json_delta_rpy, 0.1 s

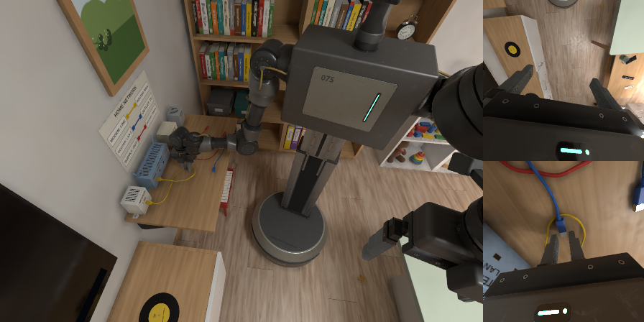R 250 -590 32, 11 2 -99, -19 98 0, 21. L 590 143 636, 0 0 -100, 0 100 0, 110. Base. Camera 754 -43 969, -56 -26 -79, -42 91 0

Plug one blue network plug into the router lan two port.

{"right": {"position": {"x": 0.4, "y": 0.5, "z": -5.2}}}
